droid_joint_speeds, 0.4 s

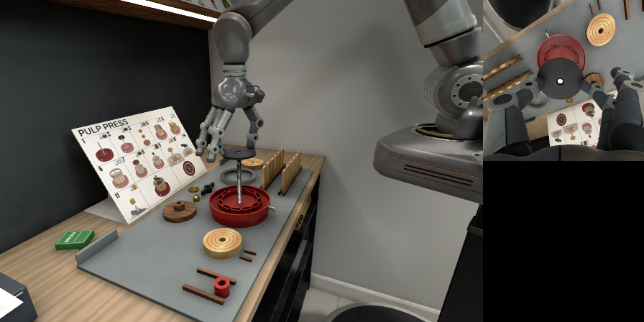R joints -31 22 14 107 -23 61 -53, 441 345 218, 0 0 -100, 9 100 0, 67, tips 0 -49 176, 30 94 177, 0 41 178, -30 95 176. Torso joints 797. Base. Camera -89 778 429, 71 -61 -35, -65 -76 -2

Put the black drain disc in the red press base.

[-0.02, 0.17, -0.02, 0.08, 0.03, -0.30, 0.14, 0.66, 0.000, 0.000, 0.000, 0.000, 0.000, 0.000, 0.000, 0.000, 0.000, 0.000, 0.000, 0.000, 0.001, 0.000, 0.000, 0.000]
